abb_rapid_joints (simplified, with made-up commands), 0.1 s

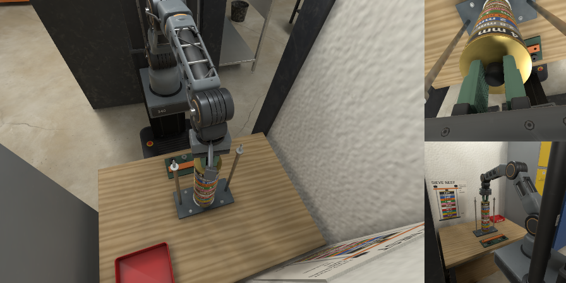R joints -3 31 73 -1 71 11, 602 27 325, 8 -1 -100, -14 -99 0, 21. Torso joints 486. Base. Camera 852 -89 807, -52 25 -82, 33 94 8
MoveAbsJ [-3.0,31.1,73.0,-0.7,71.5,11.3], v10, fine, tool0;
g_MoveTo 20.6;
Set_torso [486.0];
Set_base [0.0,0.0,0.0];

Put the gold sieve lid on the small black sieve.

MoveAbsJ [-3.0,31.1,73.2,-0.7,71.3,11.3], v10, fine, tool0;
g_MoveTo 47.6;
